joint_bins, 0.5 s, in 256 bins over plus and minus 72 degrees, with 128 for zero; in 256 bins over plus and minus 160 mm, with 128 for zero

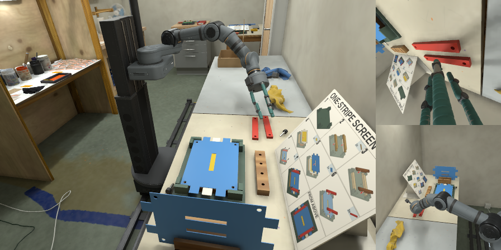R joints -42 64 73 59 110 -39 31, 714 -282 59, 31 -71 -63, -24 58 -77, 49. Torso joints 771. Base. Camera 586 -1234 572, -22 83 -52, 97 22 -7

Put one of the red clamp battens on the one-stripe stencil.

131 126 131 126 128 129 127 97 128 128 128 128
